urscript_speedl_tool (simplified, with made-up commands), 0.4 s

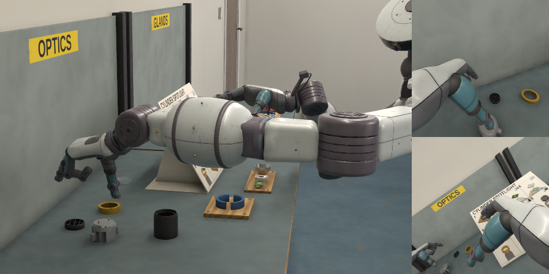R 78 356 1906, -72 31 -63, -69 -21 69, 119, tips 21 -14 152, 30 130 154, 6 130 155. L -280 467 1534, -15 92 37, 96 23 -17, 85, tips 21 14 152, 22 -129 152, 9 -54 93. Base. Camera 600, 0 22 97, 100 -1 0

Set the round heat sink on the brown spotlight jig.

right: speedl(in_tool([0.000, 0.000, 0.000, 0.00, 0.00, 0.00]), a=5)
right: rq_move(0)
right: set_thumb([0.000, 0.000, 0.000])
right: set_index([0.000, 0.000, 0.000])
right: set_middle([0.000, 0.000, 0.000])
left: speedl(in_tool([0.006, 0.009, 0.011, -0.08, 0.07, -0.04]), a=5)
left: rq_move(72)
left: set_thumb([0.000, 0.000, 0.000])
left: set_index([0.000, 0.000, 0.000])
left: set_middle([0.000, 0.000, 0.000])
set_base([0.000, 0.000, 0.000])
